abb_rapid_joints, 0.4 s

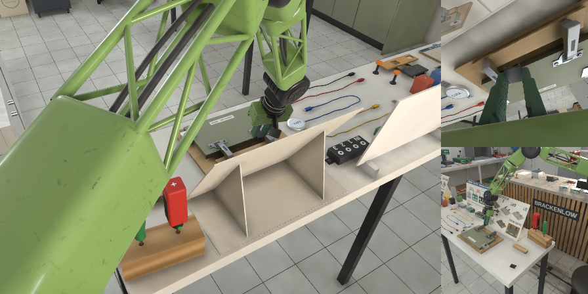R joints 19 67 78 -145 -28 -76, 1027 -258 75, 26 20 -94, -46 89 6, 23. Torso joints 867. Base. Camera 154 -231 776, 75 7 -66, 13 -99 3
MoveAbsJ [18.8,67.0,78.2,-144.6,-28.5,-75.7], vmax, fine, tool0;
g_MoveTo 23.4;
Set_torso [866.6];
Set_base [0.0,0.0,0.0];

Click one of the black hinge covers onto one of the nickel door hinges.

MoveAbsJ [19.9,70.5,69.2,-148.3,-33.7,-83.7], vmax, fine, tool0;
g_MoveTo 12.6;
